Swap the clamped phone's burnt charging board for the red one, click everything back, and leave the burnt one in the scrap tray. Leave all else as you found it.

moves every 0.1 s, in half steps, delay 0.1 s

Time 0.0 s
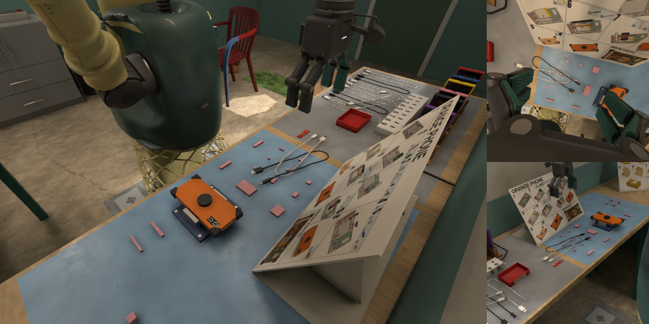C542 R536559364500600500429500430112e419473357

hold
B495500500
B481500500
B467500500
B458500500
B457500500
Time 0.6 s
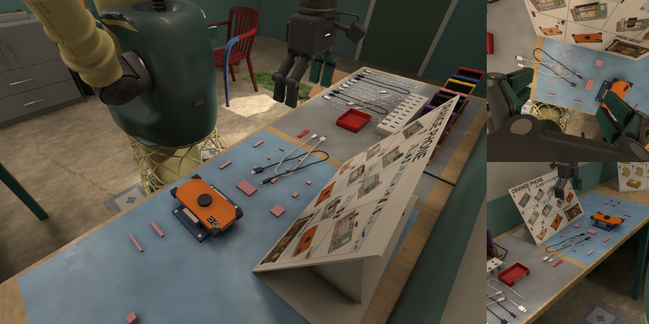C542 R528559371500600500429501430112e413473362

B465500500
B480500500
hold
hold
hold
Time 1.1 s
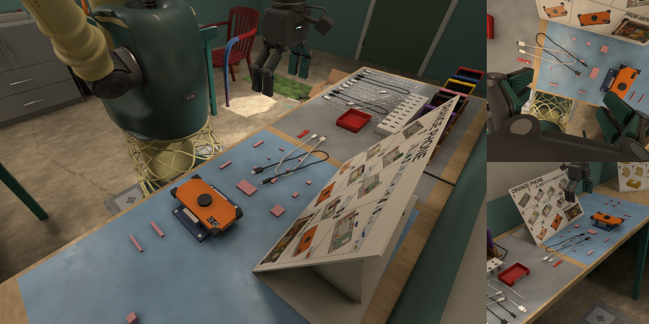C542 R520559380501600500429500430112e403473373

hold
hold
hold
R500500500
hold
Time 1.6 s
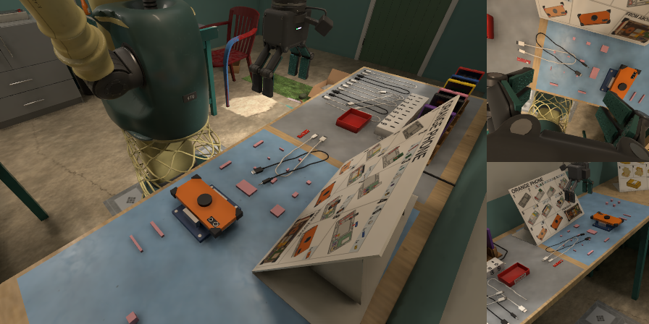C542 R520559380500600500429501430112e403473373

hold
R497500499
R485506493497500499500
R468512486494500496500
R443520476491500493500
R425528467488500489460e414500490
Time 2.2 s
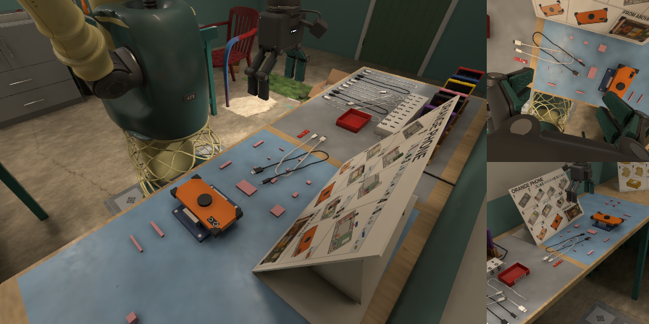C542 R516560378502600498429500430112e399472373

R415536462487500488460e402506486
R412540461487500488460e399510491
R412542461487500488460
R415544462487498488460e402520492
R417550463488500489469e403546464
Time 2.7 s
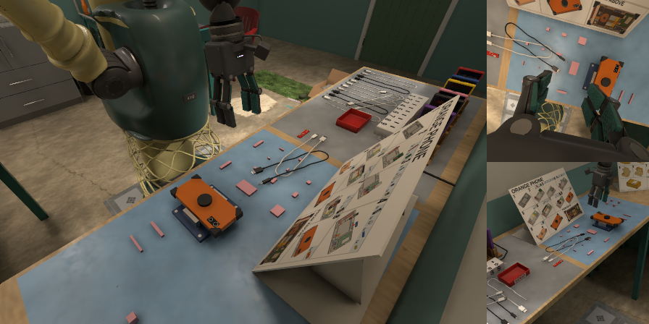C542 R494571367514598487429501430055e373474370

R422558464488500491500e406560455
R431566467488500491500e416578442
R443566476491500493500e426598426
R465556485494500496500e453590432
R482544491e481564452
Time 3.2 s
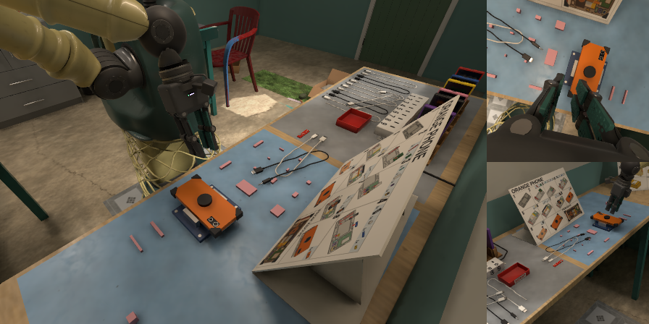C542 R474587358524595477429501429025e348493356

R496522499498500501500e496532476
Re502508493
hold
hold
R497518499
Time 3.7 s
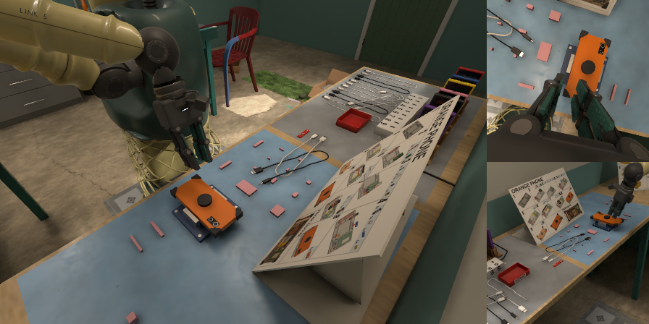C542 R471593357524594476429500429025e345502349

R493534498
R492542496500502500500e504514488
R492540496e504516488
R496526499e503510490
R499514503
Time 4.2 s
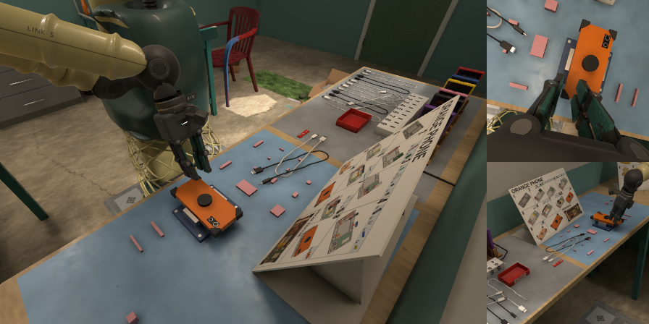C542 R470601356524594476429500430025e346505347

R501508502
R500506500
R500506500
R500506500
hold
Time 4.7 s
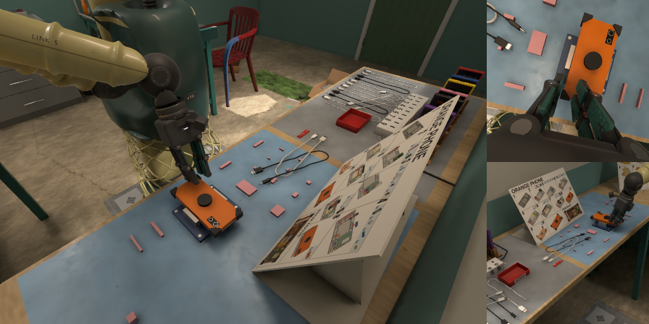C542 R470604356524594476429500430025e347505346

hold
R500504500500500500485
hold
hold
hold
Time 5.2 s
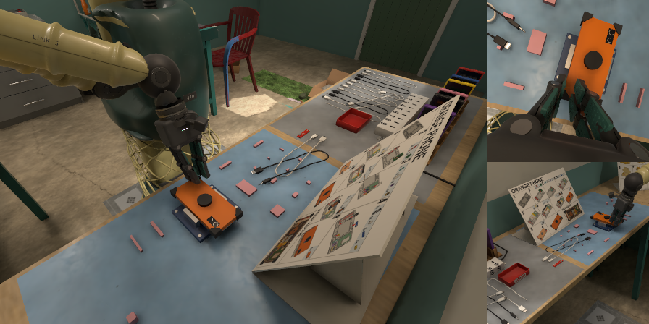C542 R469604356524594476429500430017e347505346

R503500501
R503496501
R503492501
R503488501
R500488500
R500486500
R505480502
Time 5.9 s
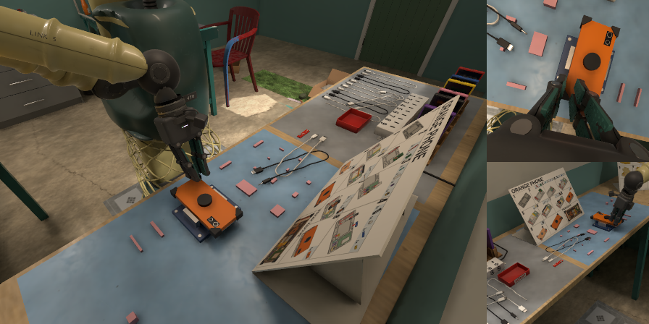C542 R470602356524594476429500430017e346505347

R516476509
R531486521e537478504
R549508532e570472499
R559530536e592470497
R559540536e598476495
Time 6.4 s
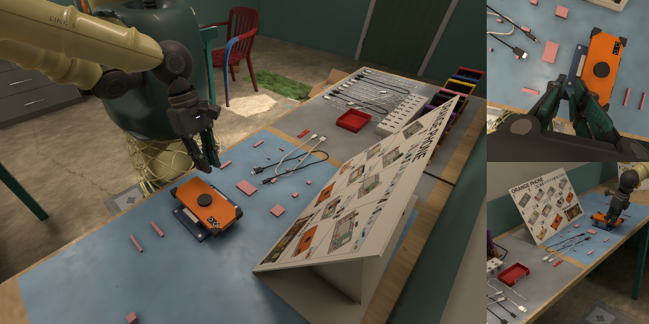C542 R478600361523594476429499430017e355499348

R549542532e587486493
R536536524
R521528512
R508518506
R501512502
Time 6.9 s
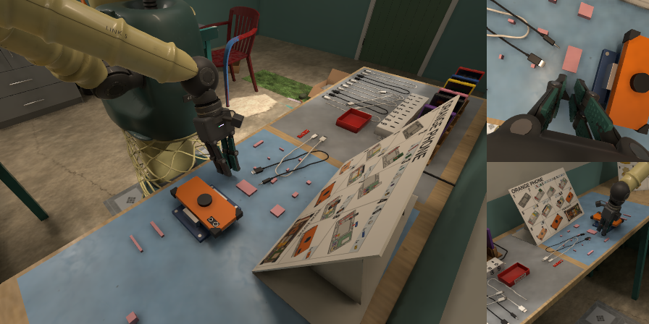C542 R488610368524594476429500430017e376495347

R498508501
R500506500
hold
hold
R500502500500500500510
R500502500500500500507
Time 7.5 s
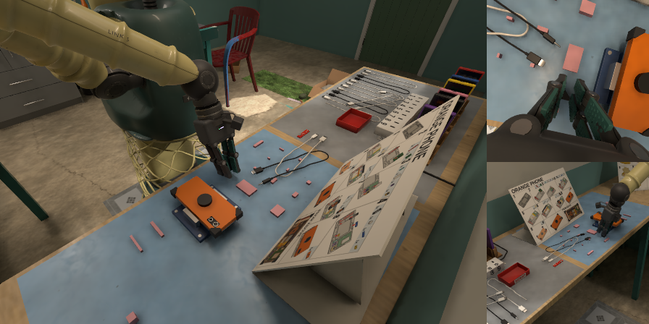C542 R488611368524594476429500430017e377495347

hold
hold
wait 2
R501494502
R500484500
R492472494
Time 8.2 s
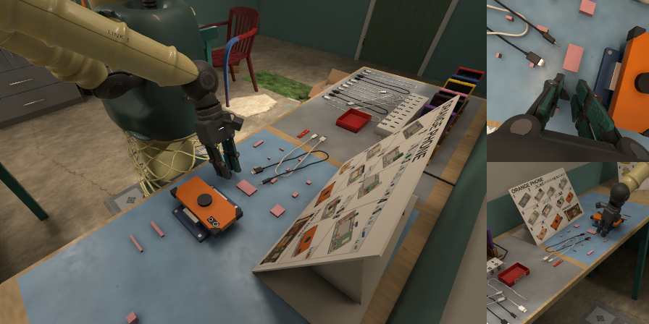C542 R488611368524594476429500430024e377495347

R480464484e448506501
R457460468e417518499
R439462453e392530500
R428468447e381542499
R425478444e383552499
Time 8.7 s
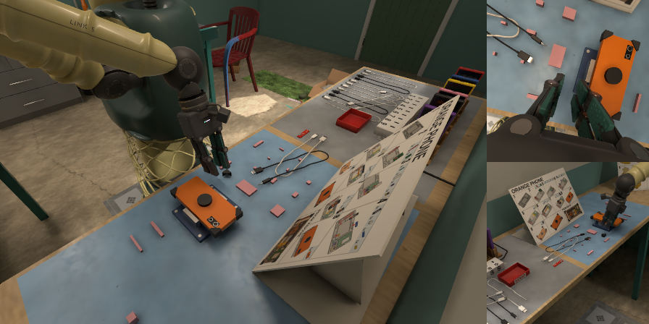C542 R479602361524594476429500430024e359499347

R427486443498500501500e390558500
R433494447e403564500
R449502463e429570491
R468510475e455566482
R485508488e481538488
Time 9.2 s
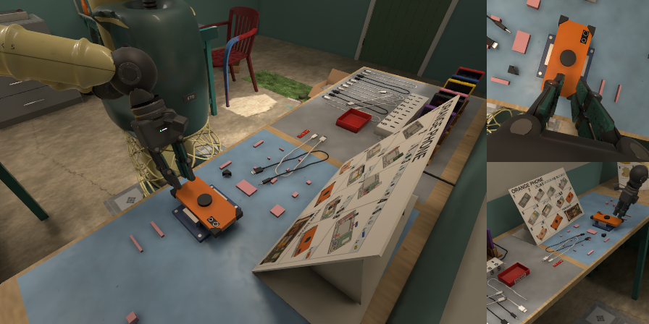C542 R461599347525594476429501429024e331517346

R497504497
hold
hold
R498508501e500512494
R498516501e498524488
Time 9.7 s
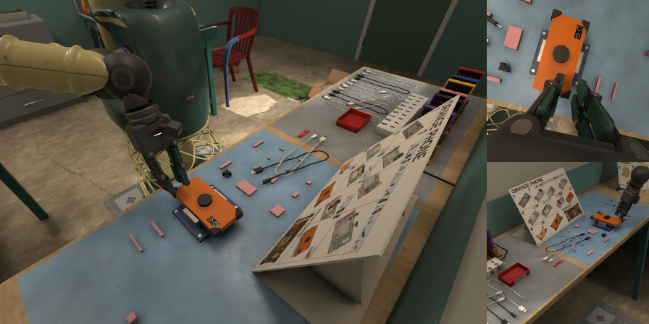C542 R459600345524594476429500430024e328522344

R500518500e499526485
R501516502e500524487
R501512502
R500508500
hold
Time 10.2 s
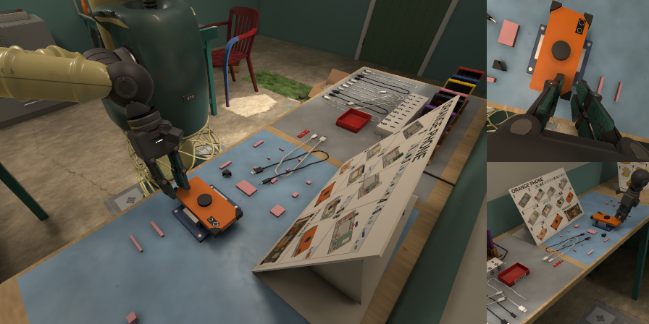C542 R458604345524594475429500430024e328527341

hold
R500502500500500500485
hold
hold
hold
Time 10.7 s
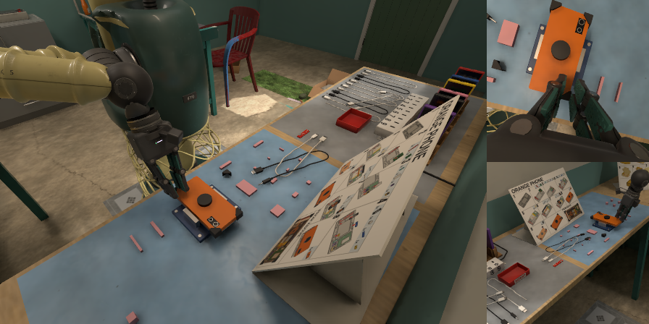C542 R458604345524594476429500430017e328528341

R501500502
R501496502
R501492502
R501488502
R500486500
R500484500
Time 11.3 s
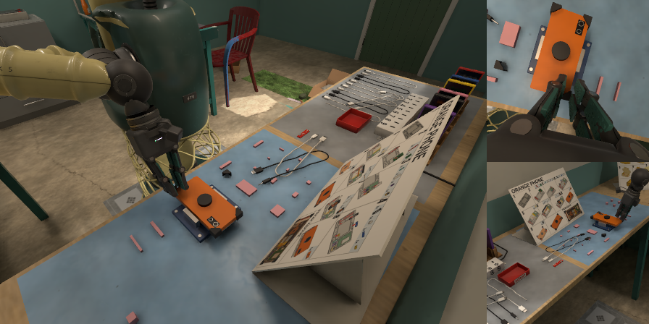C542 R458603345524594475429500430017e328527342

R496480499e489512500
R485476495e477538495
R465484485e455564499
R440504474e432590507
R429524472e424608512
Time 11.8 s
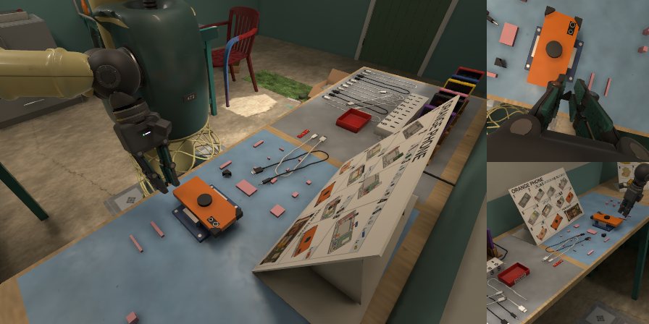C542 R452598343524594476429500430017e322535342

R429540472
R443544476
R461542484e466584512
R480532492e485552505
R493522498e496524501
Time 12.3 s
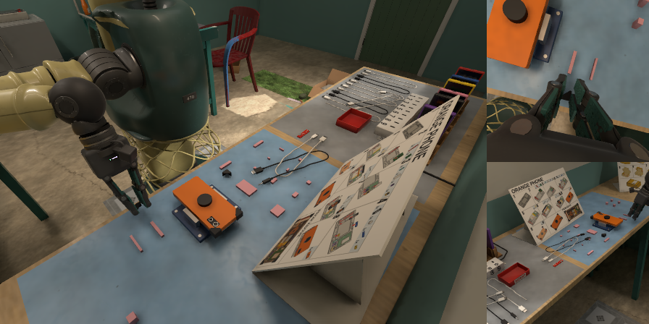C542 R437609337525594476429501430017e304564345

R498512501
R501508502
R501504502
hold
hold
hold
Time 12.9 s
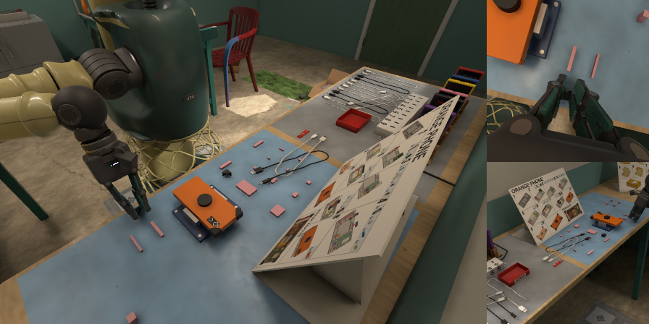C542 R437611337524594475429500430017e303568346

R502500499500500500510
R502500499500500500507
hold
hold
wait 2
R501492502
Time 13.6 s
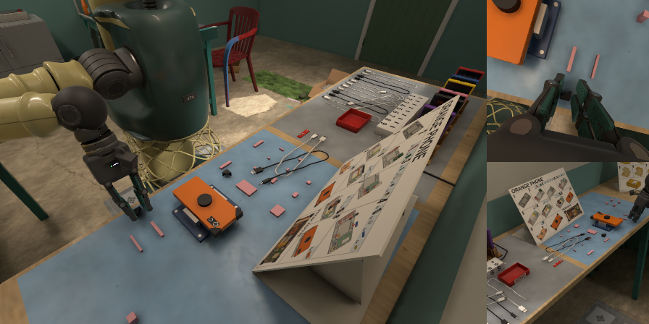C542 R437612336524594476429500430024e303568346

R503484501
R515474495503500503500e521466488
R531468487507500508500e546434475
R554472479513500514500e574406463
R569476474519500517500
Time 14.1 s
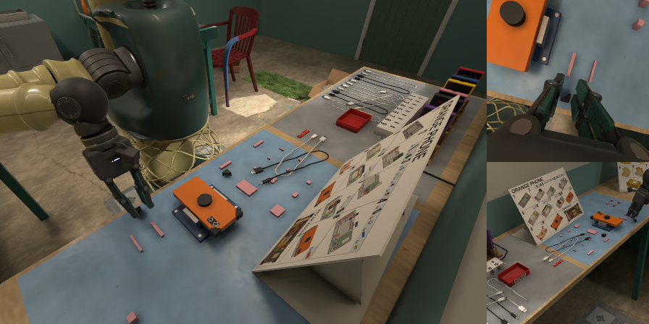C542 R440606335521595478429500430024e308560343

R578482468519500519500
R584484466519500519500
R587488465520500521500e633418468
R593492463522500522500e644436469
R597496462524500521500e650452473
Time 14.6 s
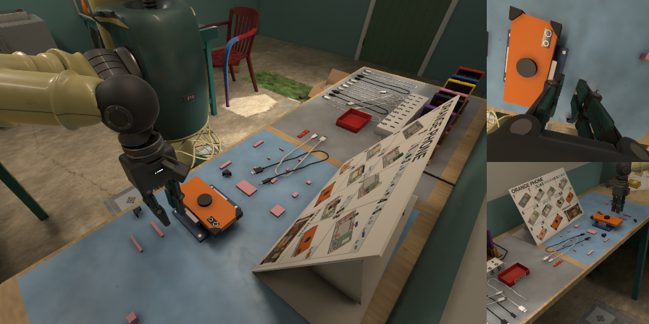C542 R461602326503600496429499430024e341532334

R595498463522500522500e650466479
R586500466519500519500e636482484
R564504476513500514500e600496490
R539504484510500509500
R516502492
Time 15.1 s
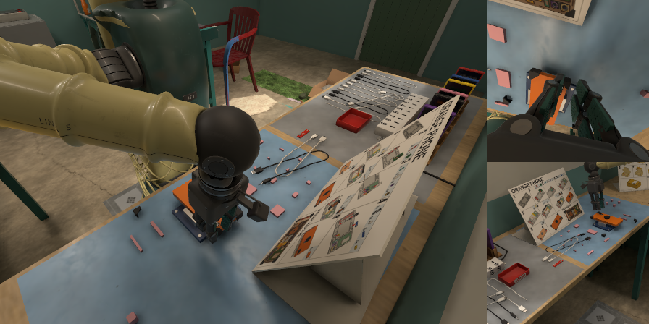C542 R485602317483597517429500430024e378524328

R504500499
hold
hold
R498508501
R498518501498502501500
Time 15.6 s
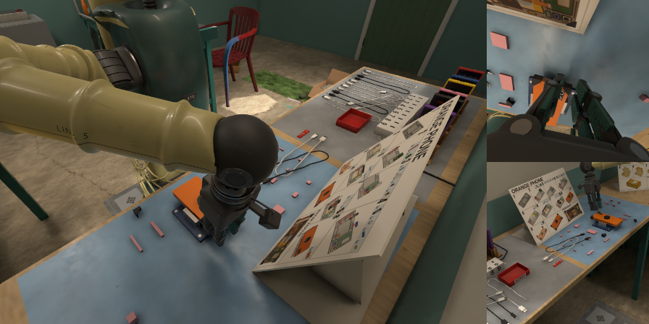C542 R487602316482597519429500430024e382524328

R498520501
R500516500500500500500
R500510500
R501506502
R501504502
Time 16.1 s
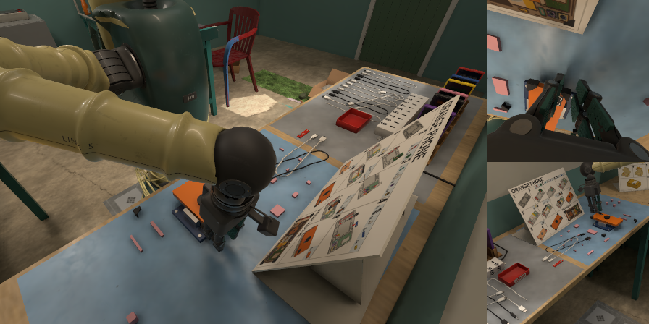C542 R487606316482597518428500430024e382525328

hold
hold
R501502502500500500485
hold
hold
hold
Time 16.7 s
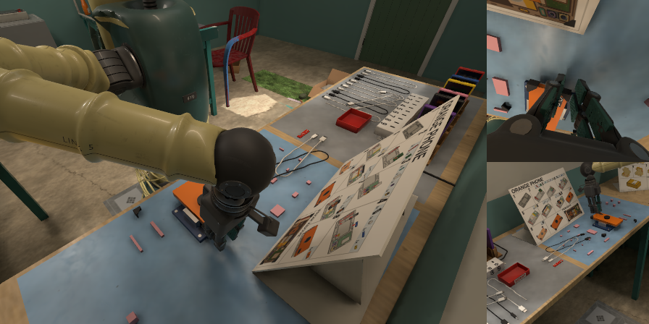C542 R487607316482597518428500430018e382525328

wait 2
R500500500
R500496500
R500492500
R500488500
R501484502
R501484502e496500499
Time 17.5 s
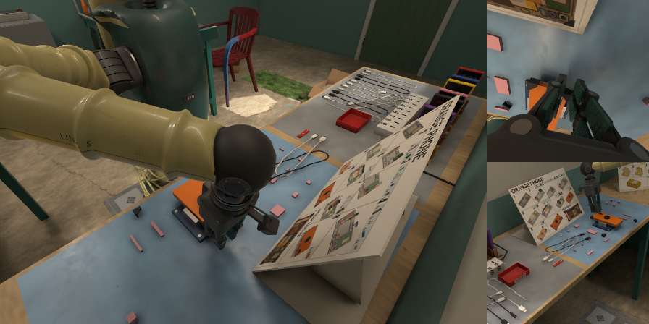C542 R487605316482597518428500430017e382525328

R496480495
R490476482
R481486464
R469508443
R464530432e480526490
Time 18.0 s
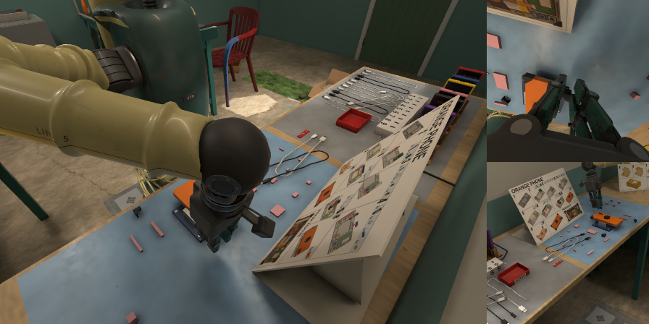C542 R484601310482597518428500430017e380524328

R463540430e481534488
R468540439e486528490
R477534459e491520493
R487528475
R495518491
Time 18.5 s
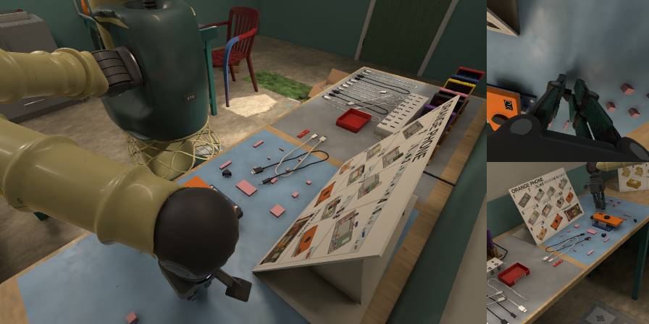C542 R475611294482597519428500430017e376531325

R500512500
R501508502
R501504502
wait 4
R501500502
hold
hold
R501500502500500500510
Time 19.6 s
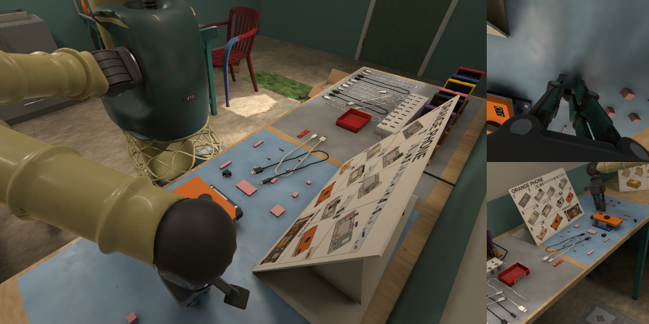C542 R475614293482597518428500430017e376532325

R501500502500500500507
hold
hold
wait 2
R501492502
R501484504
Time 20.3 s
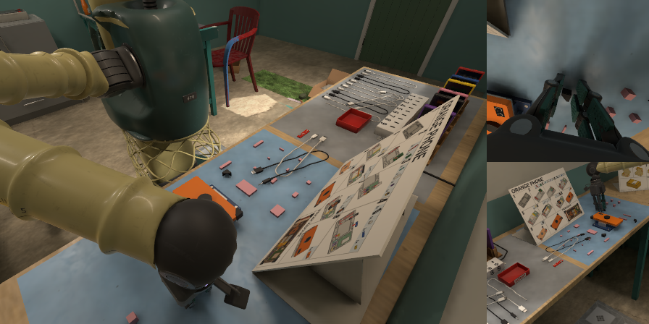C542 R475614294482597518428500430024e376532325

R509474514
R519468529
R535466551e517484505
R550468569e527482505
R557476579e537476508
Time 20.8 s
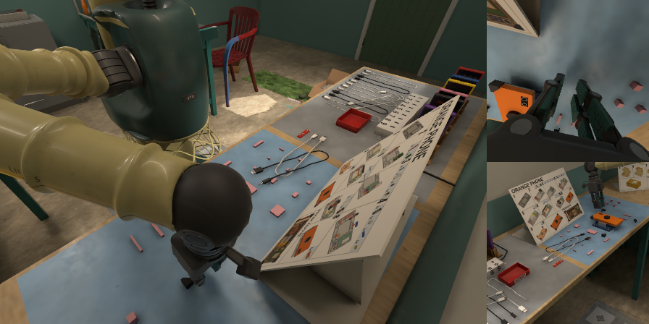C542 R481606302482597518428500430024e378529326

R559480583e539474510
R556484582e542476511
R551488573e539482510
R539496558e532488506
R527500539e522494503
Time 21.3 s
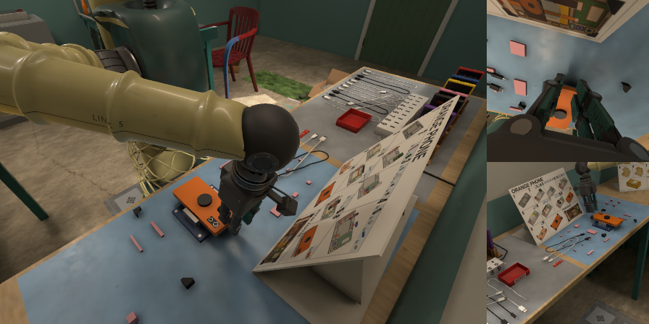C542 R496602323481597518429499430024e389522329

R513502519
hold
hold
hold
R500508500
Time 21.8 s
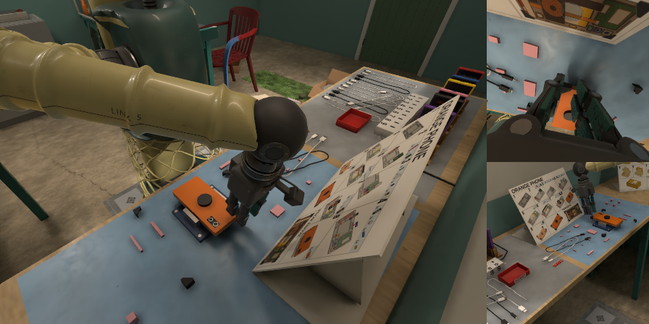C542 R498602327482597518428500430024e392521329

R500516500
R500518500
R501516502
R501512502
R500508500
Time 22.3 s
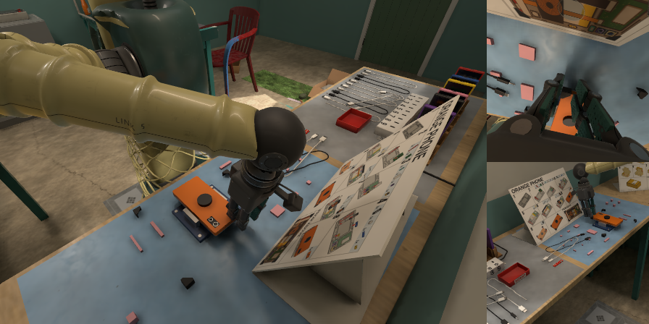C542 R498606327482597518428500430024e392523329

hold
hold
R500502500500500500485
hold
hold
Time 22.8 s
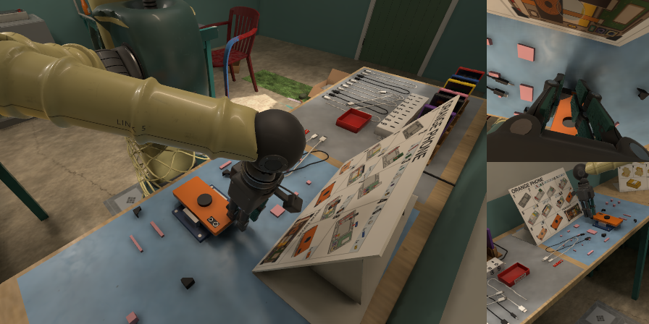C542 R498606327482597518428500430019e393523329

hold
R501500502
R501496502
R501492502
R500488500
R500488500
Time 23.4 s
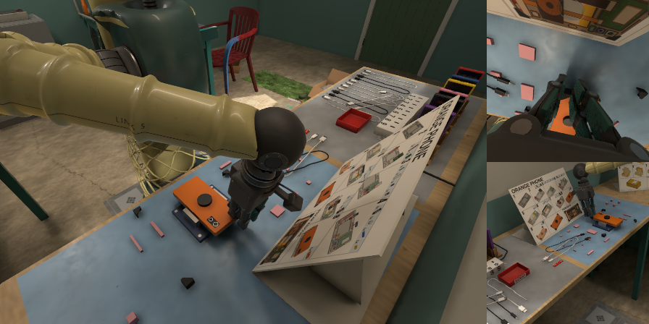C542 R498606327482597518428500430017e393522329

R500484500
R505476502e499496503
R513468506e506492504
R525470512e522488507
R543480521e539488510
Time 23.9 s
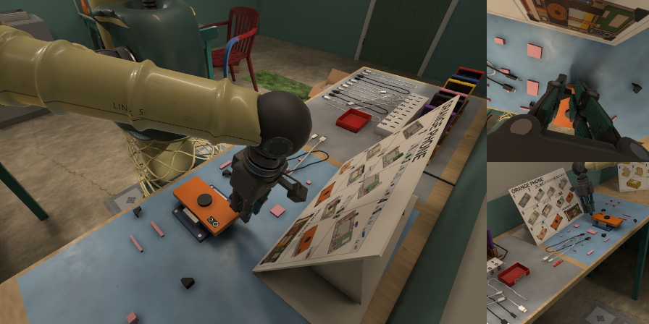C542 R500599327482597518428500430017e393521330

R543510521e544500504
R531550515e532516495
R512568504e518526490
R504558501e507522491
R501538502e504516492
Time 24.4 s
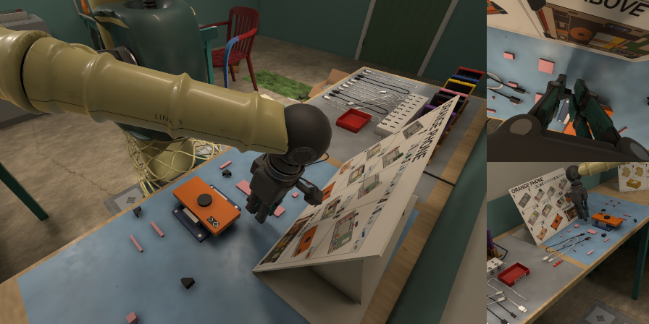C542 R508608331481596519428500430017e402522330

R501522502
R501514502
R501508502
R500504500
R498502501
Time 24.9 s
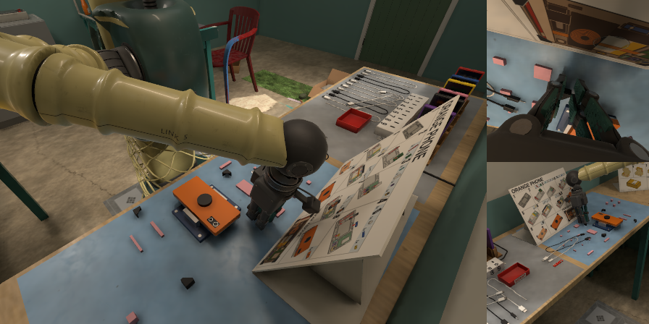C542 R508613331482597518428500430017e403525329

hold
hold
hold
R500500500500500500510
R500500500500500500507
hold
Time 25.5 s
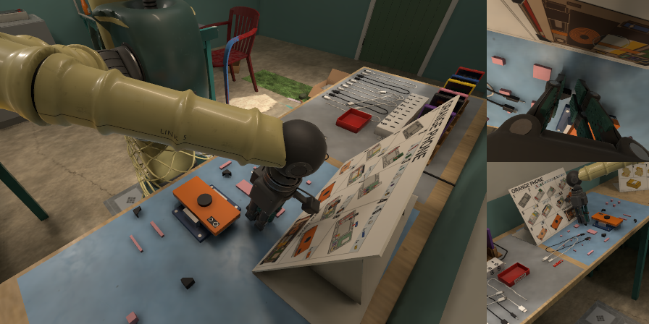C542 R508614331482597518428500430025e403525329

R501500502
hold
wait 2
R500492500
R500484500
R501468502
